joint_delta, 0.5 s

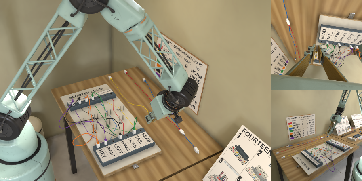R joints 70 31 113 33 60 35, 376 -498 148, 34 44 -83, -79 61 -1, 12. Torso joints 17. Camera -566 -784 1029, 75 30 -59, 39 -92 4

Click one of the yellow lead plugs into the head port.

R534545517545530423488
